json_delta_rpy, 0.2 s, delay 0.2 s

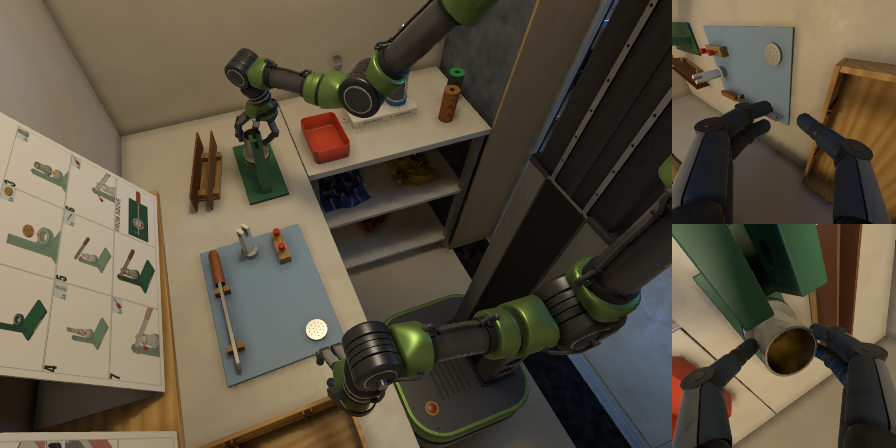R 489 -626 171, 34 -13 -93, 87 -32 37, 55, tips 0 -37 145, 12 35 147, -12 35 147. L 499 120 198, 20 -56 -80, 6 83 -56, 28, tips 0 23 145, 12 -22 147, -12 -22 147. Base. Camera 553 364 993, -18 -58 -80, -94 33 -2

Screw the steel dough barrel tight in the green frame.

{"right": {"position": {"x": 0.8, "y": -0.5, "z": 0.5}, "rotation": {"roll": 0.0, "pitch": 0.0, "yaw": 21.6}, "grip": 0.51, "index": {"index_x": 0.0, "index_y": 3.8, "index_z": -1.0}, "middle": {"middle_x": 0.0, "middle_y": 4.1, "middle_z": -1.0}}, "left": {"position": {"x": -0.3, "y": 0.4, "z": 0.1}, "grip": 0.23}}
